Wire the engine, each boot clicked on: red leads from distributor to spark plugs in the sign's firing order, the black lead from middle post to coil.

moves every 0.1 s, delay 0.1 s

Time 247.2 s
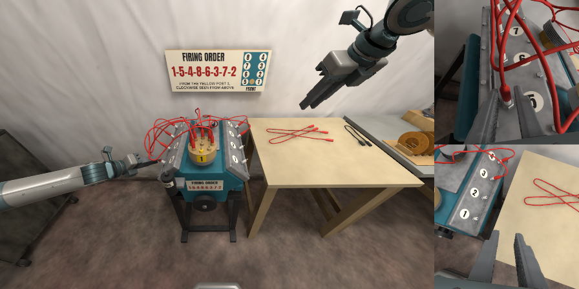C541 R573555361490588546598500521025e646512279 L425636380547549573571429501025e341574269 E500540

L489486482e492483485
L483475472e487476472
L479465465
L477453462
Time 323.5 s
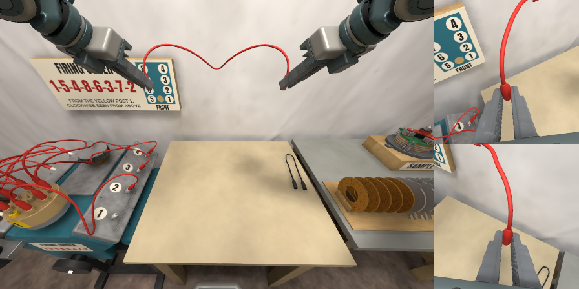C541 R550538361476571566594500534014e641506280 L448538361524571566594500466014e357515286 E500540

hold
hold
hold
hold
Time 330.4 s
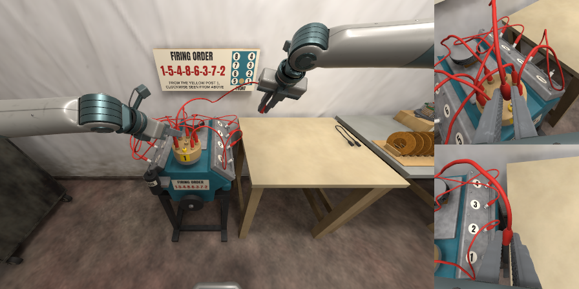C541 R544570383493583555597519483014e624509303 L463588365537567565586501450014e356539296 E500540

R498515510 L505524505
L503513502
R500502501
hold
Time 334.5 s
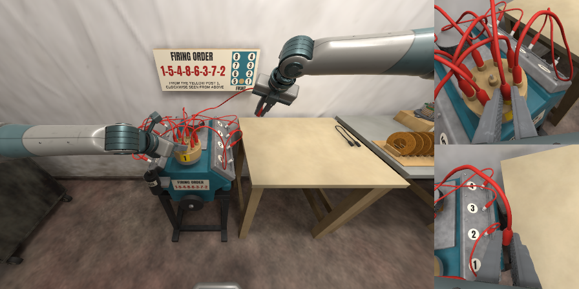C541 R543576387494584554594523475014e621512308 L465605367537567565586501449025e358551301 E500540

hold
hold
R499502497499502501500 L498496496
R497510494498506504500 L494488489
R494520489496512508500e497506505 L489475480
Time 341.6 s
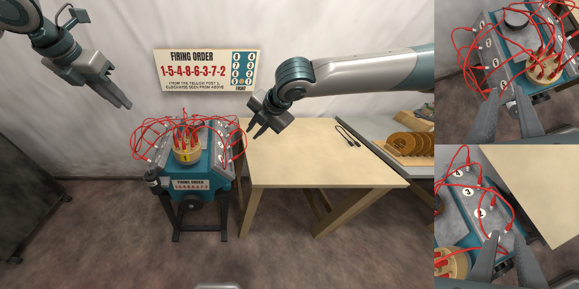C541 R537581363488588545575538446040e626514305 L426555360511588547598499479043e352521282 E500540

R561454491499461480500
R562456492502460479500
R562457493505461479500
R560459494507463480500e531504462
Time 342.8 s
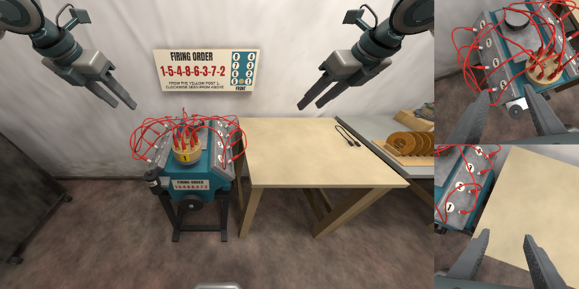C541 R574555360490588546598501521056e647518280 L425555360510588546598499479056e352521282 E500540

hold
hold
hold
L499499498
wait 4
B501498500
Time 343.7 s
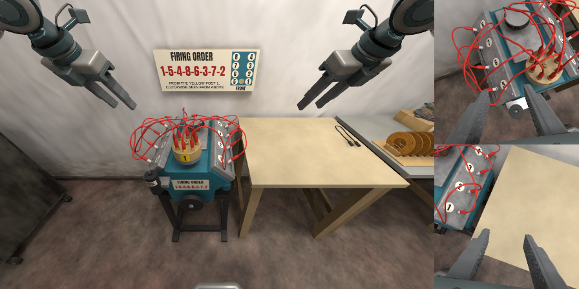C541 R574555360490588546598501521056e647517280 L425555360510588547598499479056e352521282 E500540

B504494500
B508487500
B513480500
R504501500500500500500 B517472501
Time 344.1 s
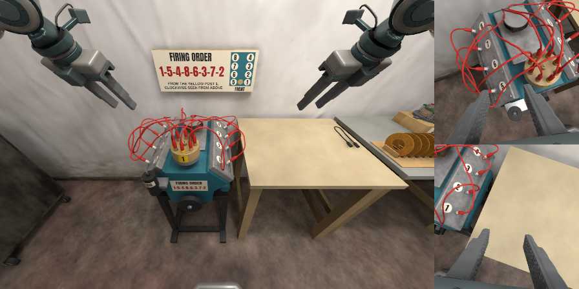C541 R574555360490588546598500521056e648518281 L425555360511588547598499479056e353521283 E500540

R504501500 B521466501
B525460501
B528455500
B531450500
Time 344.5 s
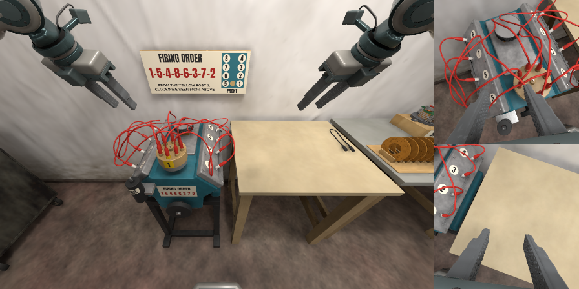C541 R574555360490588546598500521056e648518281 L425555360510588547598499479056e352521282 E500540

B533446501
B536443501
B537440501
B538438500
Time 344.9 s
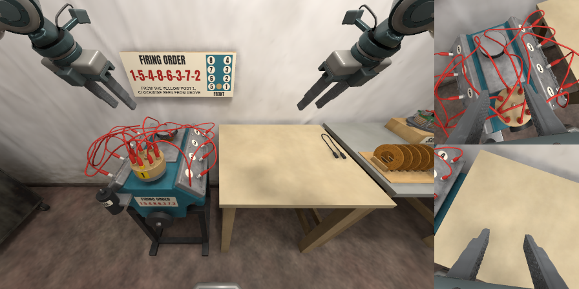C541 R574555360490588546598500521056e647517281 L425555360510588547598499479056e352521282 E500540

B539437501
B539437501
B539438501
B537440500
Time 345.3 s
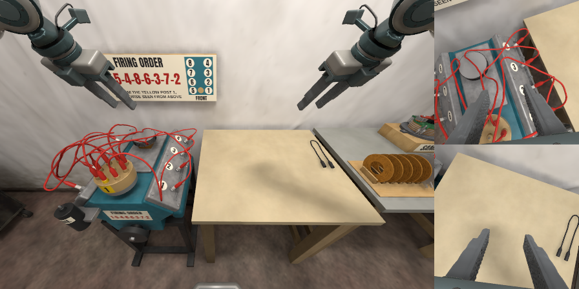C541 R574555360490588546598500521056e647517280 L425555360510588546598500479056e352521282 E500540

B536443500
B534446501
B532449501
B528454501
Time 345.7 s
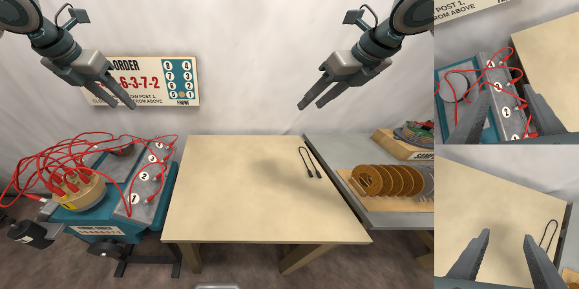C541 R574555360490588546598500521056e647517280 L425555360510588546598500479056e351521282 E500540

B525459500
B522465500
B518471500
B513479501
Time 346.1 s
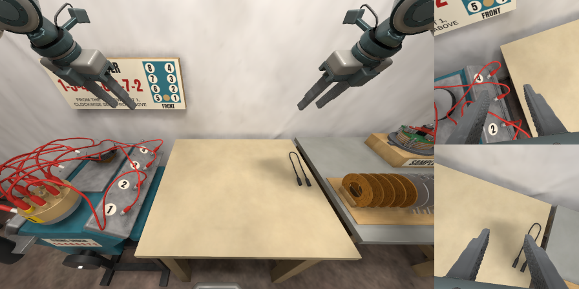C541 R574555360490588546598501521056e646517280 L425554360510588546598500479056e351521281 E500540

B509486501
B505492500
hold
hold
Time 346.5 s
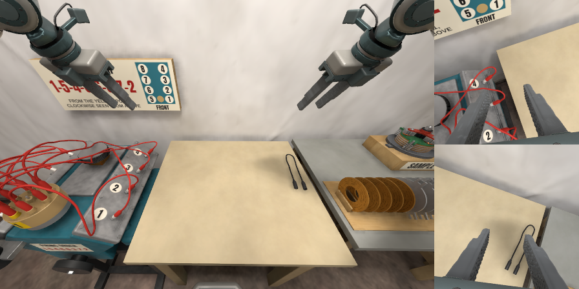C541 R574555360490588546598500521056e647517280 L425555360510588546598500479056e351521281 E500540

hold
hold
hold
hold
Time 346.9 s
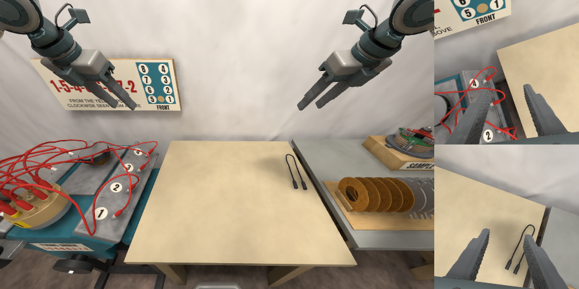C541 R574555360490588546598500521056e647517280 L425555360510588546598499479056e352521282 E500540

hold
hold
R505511507500504500461
R511524518499509500500
R519541530498515500500
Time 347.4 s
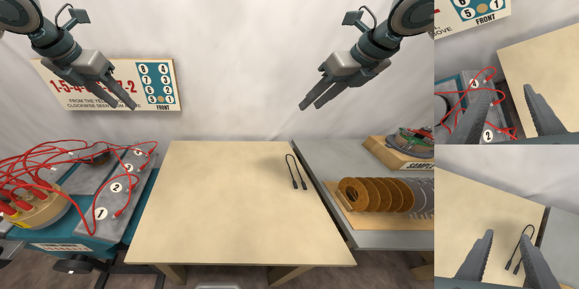C541 R575558362491588546598500518017e647518282 L425555360510588547598499479056e352521282 E500540

R524550538498518500500
R527558542498521499500e492516523
R528561544498522499500e490517526
R528564543498522500500e487518529
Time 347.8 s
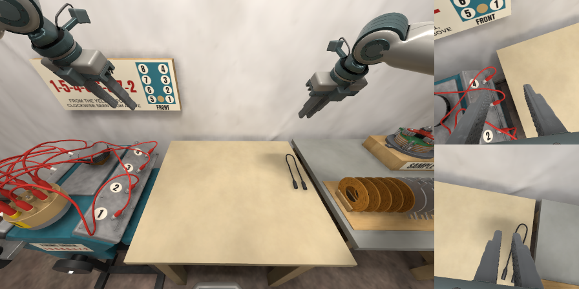C541 R582574374501590544600500497017e645523288 L425555360510588546598499479056e352521282 E500540

R528566542496521500500e485520531
R525570536493520501500e483524533
R521574530489517502500e479525536
R516577521484514504500e477529537
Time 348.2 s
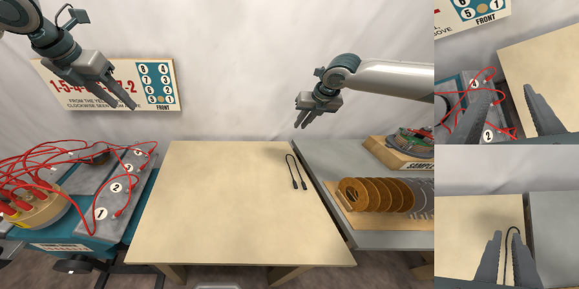C541 R590593386508592538597500478017e642528295 L425555360510588547598499479056e352521282 E500540

R511578514480510506500e475531537
R506573506478506507500
R502564500479504507500
R500552496482502507500
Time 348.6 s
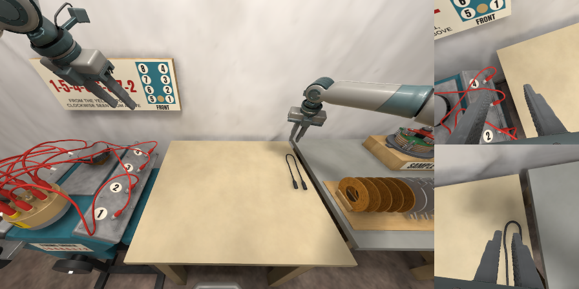C541 R593617390506598517595500467017e635537306 L425554360510588547598499479056e352520282 E500540

R498540495485501506500
R498526496
R499513497495500502500
hold
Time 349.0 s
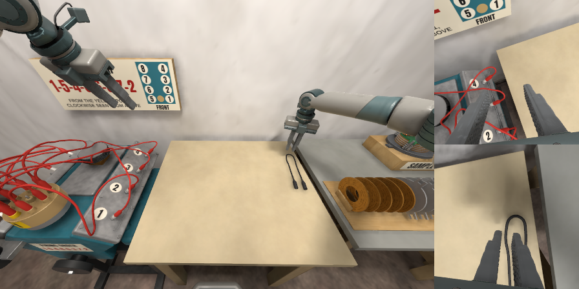C541 R593629389500600501594500466017e629545312 L425554360510588546598499479056e352520281 E500540

hold
hold
hold
R500511499
R501521499
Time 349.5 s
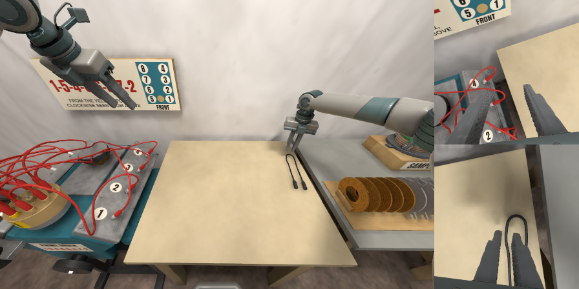C541 R593630389500600500594500466017e629546313 L425554360510588547598499479056e352521282 E500540

R501530499e494513507
R501531500
R500527499
R500521499
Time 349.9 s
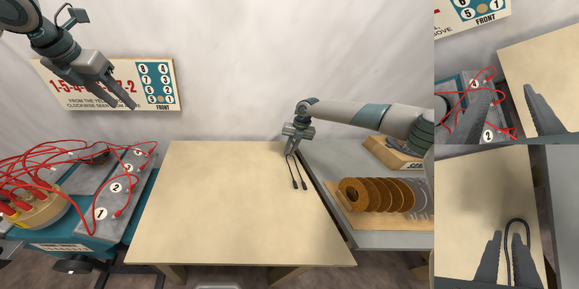C541 R593639389500600500594500466017e628549314 L425555360510588546598499479056e352521281 E500540

R500514499
R500509499
R500504499
R500501499500500500483
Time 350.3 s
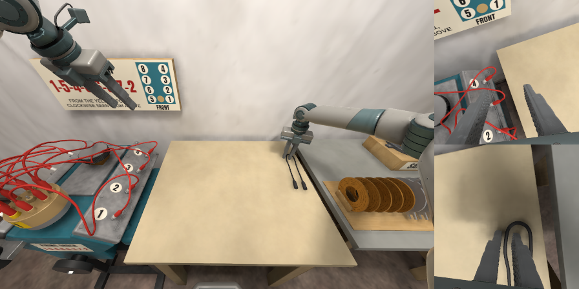C541 R593644389500600500594500466017e627552314 L425555360510588547598499479056e352521282 E500540

hold
hold
hold
R498499499500499500500
R489492497500493500500
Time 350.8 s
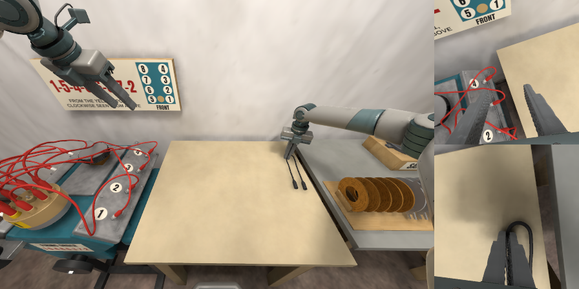C541 R593644389500600500594500466005e627552315 L425555360510588547598499479056e352521282 E500540

R477486494500486500500
R458483491500475500500
R443485488500466500500e480491515
R431490486500460500500
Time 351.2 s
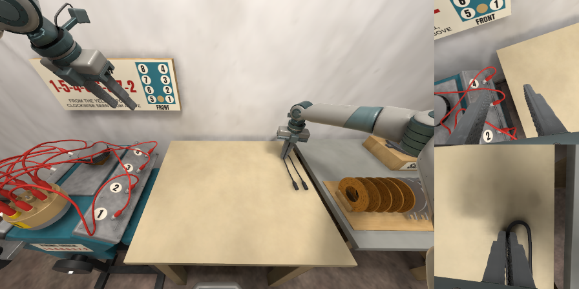C541 R583640387500600500599500487005e625550316 L425555360510588546598500479056e352521282 E500540

R426494485500457500500
R423496486500457500500
R422498487500458500500e461500524
R422499489500460500500e455501526
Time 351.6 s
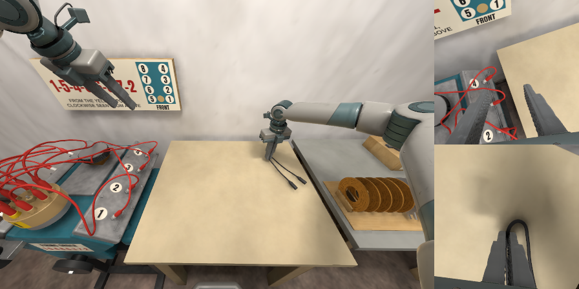C541 R560639383501600500595499532005e616549323 L425555360510588546598499479056e352521281 E500540

R422500490500462501500e451500526
R422501491500466501500
R424502491500469501500
R430504492500474501500
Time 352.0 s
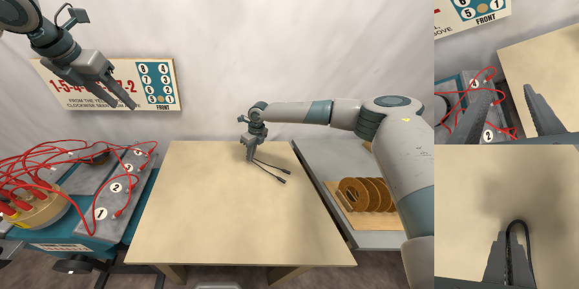C541 R539639381500600500578500563005e605549329 L425555360510588546598499479056e352521281 E500540

R439506493500478500500
R453509495500484500500
R466511496500488500517
R480510497
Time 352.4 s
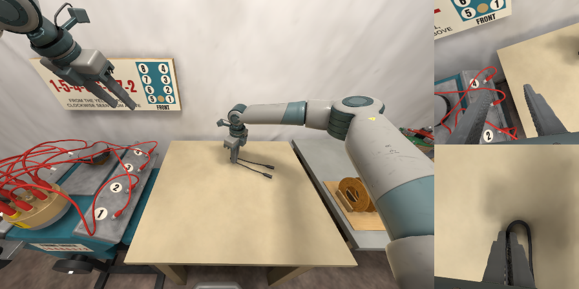C541 R519642379501600500560500580022e588552335 L425555360510588546598499479056e352521281 E500540

hold
hold
R500500499e496498501
R500489499
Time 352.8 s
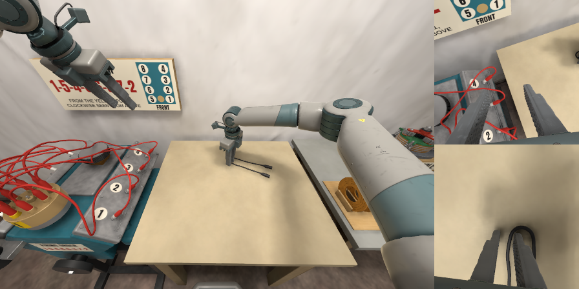C541 R516643379501600500558500582022e586553336 L425555360510588547598499479056e352521282 E500540

R500476499
R500459499
R501447499500500500534
R502442499
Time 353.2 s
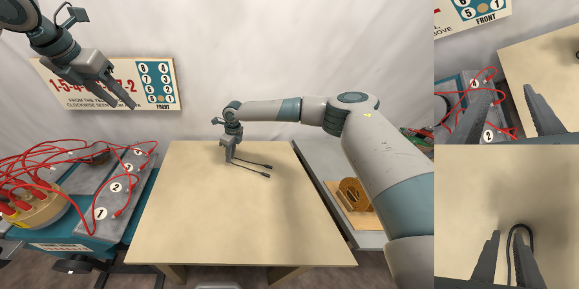C541 R516635379501600500558500582023e586549335 L425554360510588546598499479056e352520281 E500540

R501443498500500500500e501470496
R501449499e500472496
R501458499e498476497
R501472499
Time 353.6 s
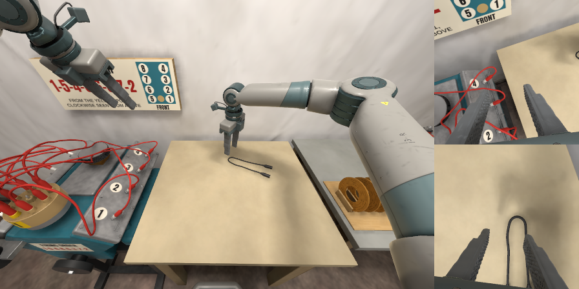C541 R516617379501600500558499582056e587538333 L425555360510588547598499479056e352521281 E500540

R501484499
R501493499
hold
hold
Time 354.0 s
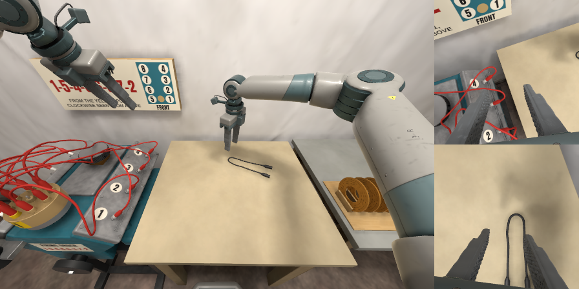C541 R516614379500600500558500582056e587536333 L425555360510588547598499479056e352521281 E500540

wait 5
R514496498499499499500 L519506499496495501500
R527492497498498498500 L538513498492489501500
R543487497497497496500 L558521498487484502500
R554484497496496495500 L570525498485480502500e562470558
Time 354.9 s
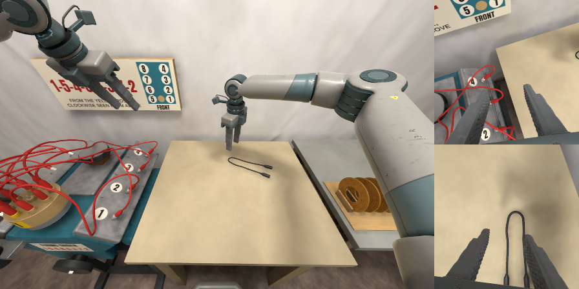C541 R521612379502600499557500582056e592535332 L432557360507590543599499485056e360516290 E500540

R562482497496496493500 L576527498484479501500
R566480496495495492500e527488487 L579529497483477500500
R567478496495495492500e527487486 L580529496483477498500
R568478496495495492500e527488485 L582529496482476497500
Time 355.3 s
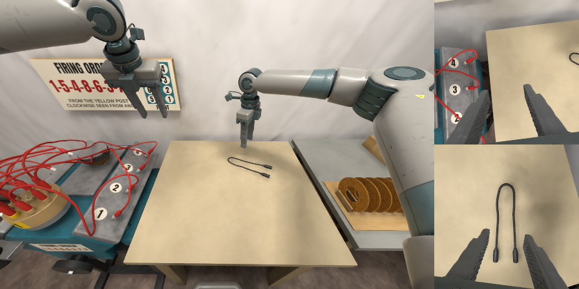C541 R536608378508600495553500585056e598533329 L451564359499596529600499505056e375510303 E500540

R569478496495495492500e526490485 L584529496483477496500
R569478495495495491500e525492485 L585529496483477495500
R569478495495495491500e523491485 L585529496483477494500
R569478496496495491500e522491485 L585529496484476492500
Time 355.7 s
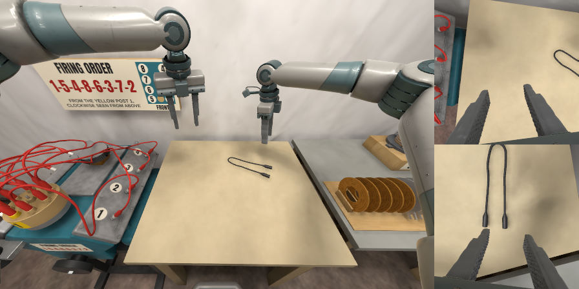C541 R557602377516598491549500587056e607529324 L476574359497599510595500531056e400508319 E500540

R569478496496495491500e521492485 L586528497484476491500
R568477496496495491500e520492485 L586528498485476490500
R568478496496495491500e519494486 L587527498486477489500
R568478496496495491500e516488485 L587527499486477488500
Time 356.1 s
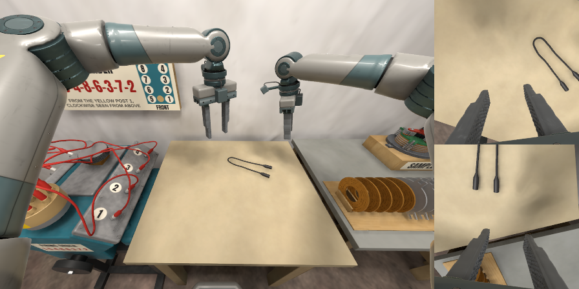C541 R581594376527595487543500590056e616525317 L506584358506599490582501557056e427517330 E500540

R568478497496495491500e513483484 L587528499487477487500
R568477497496495491500e512485485 L586529500487476485500
R567476497497495491500e512488486 L583535500488477483500
R567477496497495491500e514493486 L577542500488479482500
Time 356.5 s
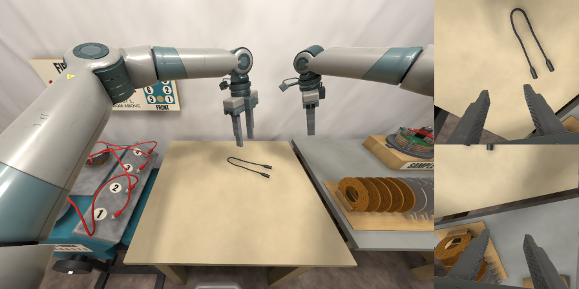C541 R600589376535593485539500592056e620521312 L530592358520596480568501573056e439525334 E500540

R565478497497495491500e513495487 L566553500487483480500
R562479496497495491500e511497490 L553561500487486478500
R554481497497495492500e509498491 L536564500488491478500
R546483497498496493500e507499493 L520561499490494480500
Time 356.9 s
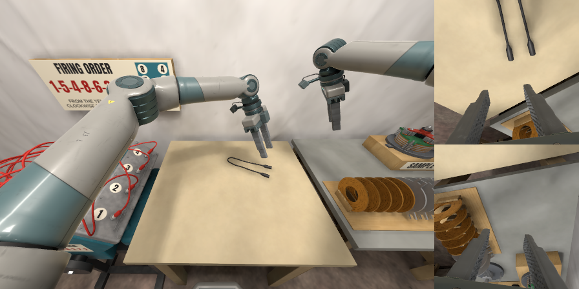C541 R623582375545588484533500594056e626519306 L554610358545584472551501586056e447549338 E500540

R538485498499497494500e505499495 L509552499493497484500
R531488498499498495500 L504541498495498487500
R520491498 L501526498497499492500
R511495498
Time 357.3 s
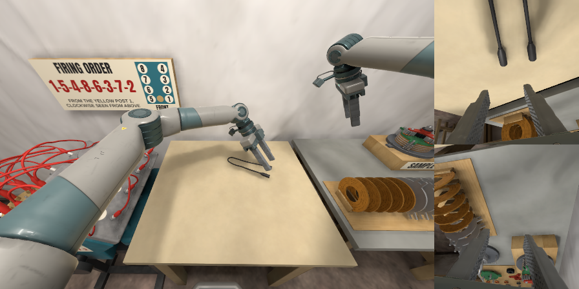C541 R635577375550585484530500595056e628518304 L558626358560573467548500588056e444567338 E500540

L499505499
L499500499500500499500
hold
L499499499
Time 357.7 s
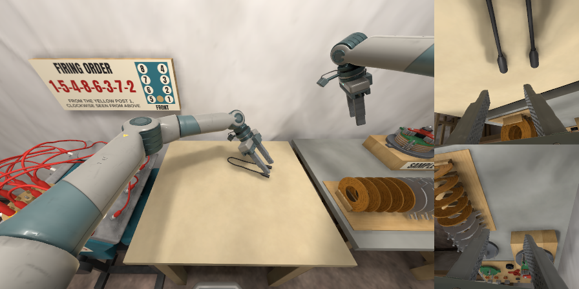C541 R637577375551584484530500595056e628518304 L558628358562571466548500588056e443569337 E500540

hold
hold
R497498499
R496498498 L498499499
hold
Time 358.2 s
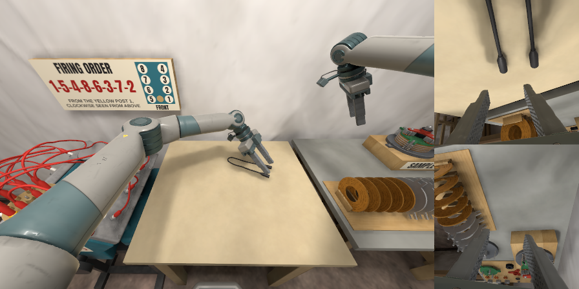C541 R637577375551584484530500595056e628518304 L558628358562571466548500588056e443569337 E500540

hold
hold
hold
R499499499 L488491505500500500540
L477483511500500500540
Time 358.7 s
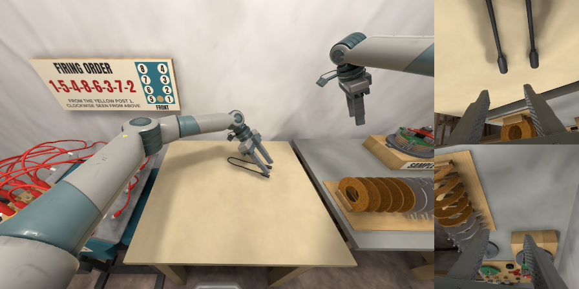C541 R636577375551584484530500595056e628518304 L558628358562571466548500588056e443569337 E500540

L468477516500500500526
L466477516
L475483512
L485489506
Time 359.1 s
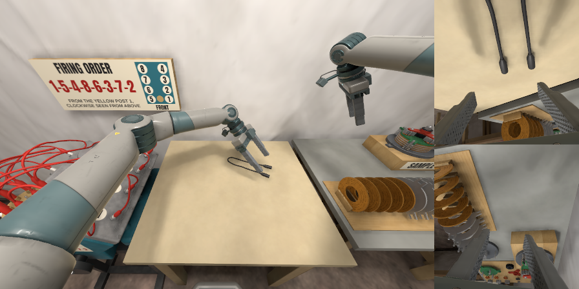C541 R636577375551584484530500595056e628518304 L549622363562571466548500588100e436566338 E500540

hold
hold
hold
hold
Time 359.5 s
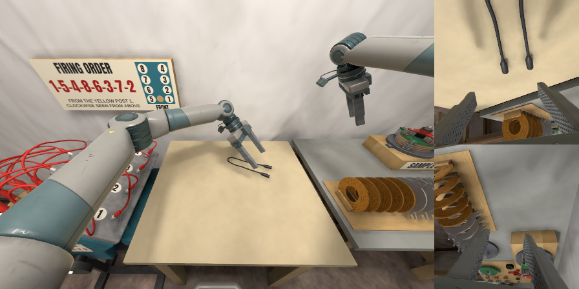C541 R636577375551584484530500595056e628518304 L547621364562571466548500588100e435565338 E500540

L499499499
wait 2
L510507492501500500460e510503500
L521515486501500500460e516507499
L530521481500500499460e524512499
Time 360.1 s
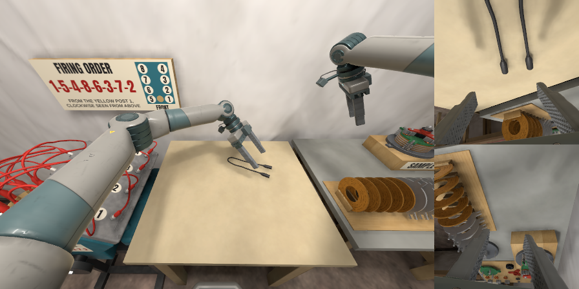C541 R636577375551584484530500595056e628518304 L550623362562571466548500588067e437566338 E500540

L531521481500500499489
L522516486
L512508491
hold
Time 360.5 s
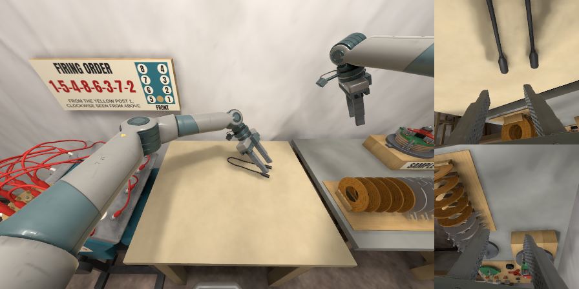C541 R636577375551584484530500595056e628518304 L557628358562571466548500588056e442568337 E500540

hold
hold
hold
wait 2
L498509499500499500469
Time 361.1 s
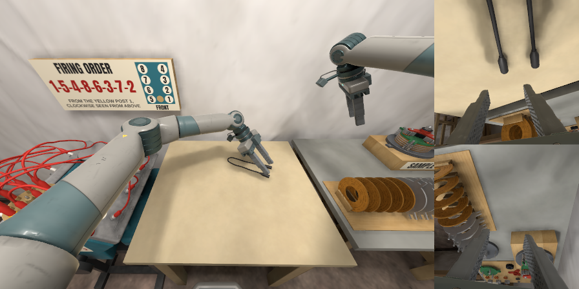C541 R636577375551584484530500595056e628518304 L558629358562571466548500588056e443569337 E500540

L498519498
L498528498500500501500
L499530499
L500526499
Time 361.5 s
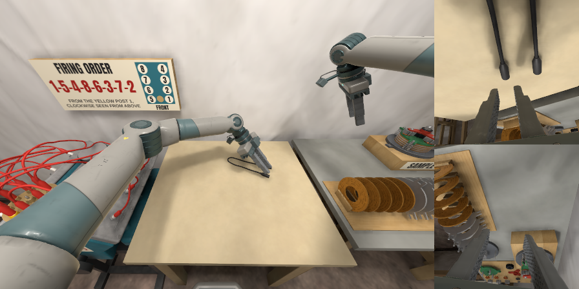C541 R636577375551584484530500595056e628518304 L558634357562571466547500588025e443573337 E500540

L499522499
L499514499
L499509499
L499504499
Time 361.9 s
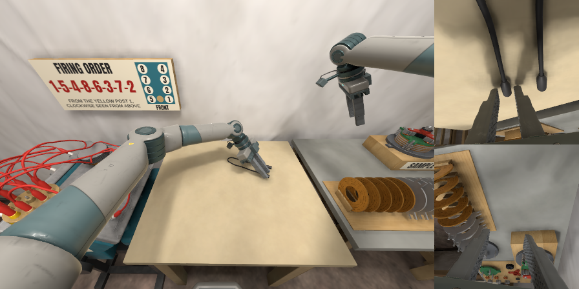C541 R636577375551584484530500595056e628518304 L558641357562571466548500588025e445577336 E500540

L499501499501499500475
hold
hold
L499500499500500500500
